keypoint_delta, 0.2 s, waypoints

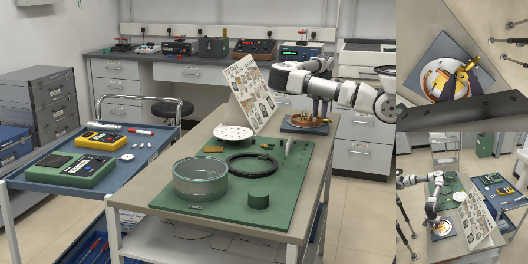R 508 574 1738, 0 100 0, 63 0 -78, 29. Base. Camera 632, -1 35 94, 100 2 0

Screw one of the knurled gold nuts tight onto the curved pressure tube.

R501499499485500483514501521 B500500500
